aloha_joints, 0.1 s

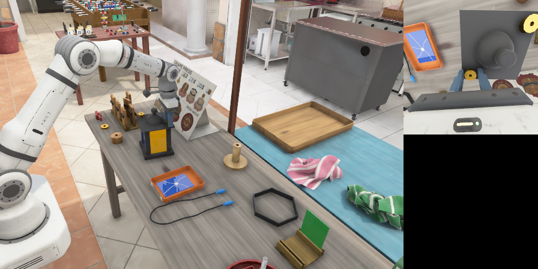R joints -13 39 79 -1 62 24, 671 140 171, 0 -1 -100, 18 98 -1, 32. Torso joints 480. Camera 122 -787 810, 52 66 -55, 80 -60 4
[-0.228, 0.685, 1.376, -0.011, 1.082, 0.417, 0.29, 0.480]

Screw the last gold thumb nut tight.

[-0.228, 0.688, 1.372, -0.011, 1.089, -0.054, 0.29, 0.480]
